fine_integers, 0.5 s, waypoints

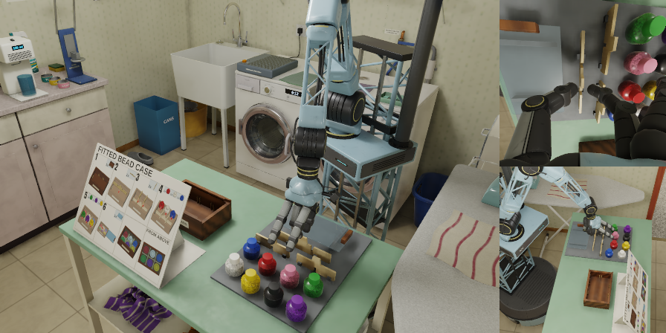R 480 325 908, 8 11 -99, 92 37 11, 17, tips 0 -21 176, 30 124 157, 0 19 178, -30 123 158. Camera 1099 1036 1670, -45 -74 -51, -86 51 1
47998,32506,90793,17515,25974,2080,1656,0,-2121,17576,3034,12447,15681,0,1865,17794,-3034,12335,15828

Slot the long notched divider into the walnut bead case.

47832,33099,88971,17523,25982,2091,1710,0,-2081,17560,3034,12399,15730,0,1881,17774,-3034,12495,15704
